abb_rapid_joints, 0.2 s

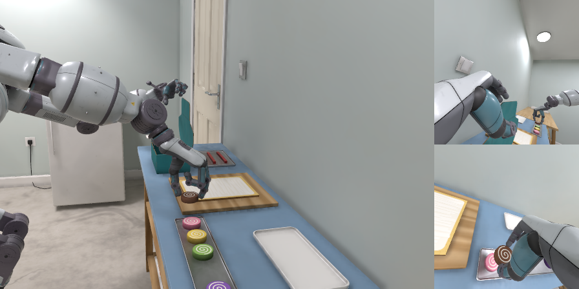R joints 11 116 4 93 80 -40 58, 746 -679 117, 0 0 -100, 85 -52 0, 31, tips 21 22 153, 22 92 155, 9 54 90. L joints 95 27 -32 71 129 -64 -23, 872 50 297, -29 -88 -37, -60 47 -65, 63, tips 21 -16 153, 30 -99 155, 6 -100 154. Torso joints 277. Base. Camera 459 -1631 531, 35 90 -26, 94 -35 3
T_ROB_R: MoveAbsJ [10.8,116.3,3.6,93.3,80.3,-40.1,57.8], vmax, fine, tool0;
T_ROB_R: g_MoveTo 30.7;
T_ROB_R: Set_thumb [21.2,22.2,153.4];
T_ROB_R: Set_index [21.6,92.2,154.7];
T_ROB_R: Set_middle [8.6,54.4,89.5];
T_ROB_L: MoveAbsJ [95.0,27.0,-31.6,71.4,129.2,-63.6,-22.7], vmax, fine, tool0;
T_ROB_L: g_MoveTo 63.0;
T_ROB_L: Set_thumb [21.3,-16.4,153.2];
T_ROB_L: Set_index [29.8,-99.5,154.7];
T_ROB_L: Set_middle [6.0,-100.1,154.2];
Set_torso [277.3];
Set_base [0.0,0.0,0.0];

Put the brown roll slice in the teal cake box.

T_ROB_R: MoveAbsJ [10.6,117.5,5.5,98.1,79.0,-39.8,59.4], vmax, fine, tool0;
T_ROB_R: g_MoveTo 29.1;
T_ROB_R: Set_thumb [21.7,24.0,153.2];
T_ROB_R: Set_index [21.2,91.3,154.4];
T_ROB_R: Set_middle [8.6,54.5,90.1];
T_ROB_L: MoveAbsJ [95.0,27.0,-31.6,71.5,129.2,-63.5,-22.7], vmax, fine, tool0;
T_ROB_L: g_MoveTo 63.4;
T_ROB_L: Set_thumb [21.0,-16.2,153.2];
T_ROB_L: Set_index [29.7,-99.7,154.7];
T_ROB_L: Set_middle [6.0,-100.3,154.2];
Set_base [0.1,-0.1,0.0];
